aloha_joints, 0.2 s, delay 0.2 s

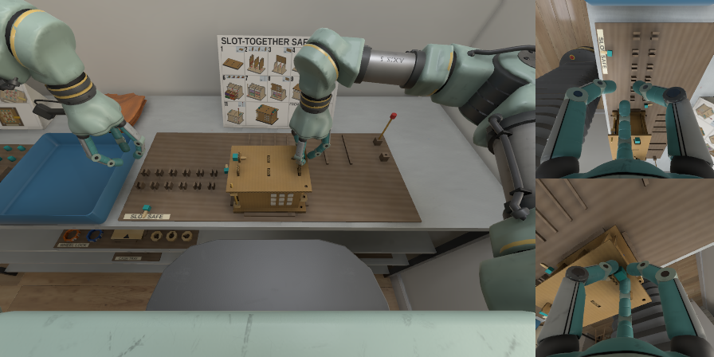R joints 94 27 -92 104 -122 111 11, 470 -99 144, -2 -3 -100, -87 -49 3, 18, tips 0 -19 146, 10 6 144, -17 10 146. L joints 94 62 -80 115 -128 127 38, 426 327 198, 0 0 -100, 87 50 0, 29, tips 0 22 147, 20 -11 147, -19 -11 146. Torso joints 376. Base. Head 0 54. Camera 99 1 561, 58 0 -82, 0 -100 0
[1.632, 1.087, -1.392, 2.008, -2.231, 2.209, 0.671, 0.20, 0.000, 0.022, 0.147, 0.020, -0.011, 0.147, -0.019, -0.011, 0.146, 1.640, 0.476, -1.599, 1.820, -2.130, 1.939, 0.197, 0.12, 0.000, -0.019, 0.146, 0.010, 0.006, 0.144, -0.017, 0.010, 0.146, 0.376, 0.000, 0.000, 0.000, -0.001, 0.951]

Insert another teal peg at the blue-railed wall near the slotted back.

[1.600, 1.066, -1.377, 2.003, -2.232, 2.189, 0.732, 0.20, 0.000, 0.022, 0.146, 0.019, -0.011, 0.147, -0.020, -0.011, 0.146, 1.662, 0.481, -1.593, 1.824, -2.121, 1.953, 0.198, 0.21, 0.000, -0.022, 0.146, 0.018, 0.011, 0.146, -0.022, 0.013, 0.146, 0.376, 0.000, 0.000, 0.000, -0.001, 0.951]
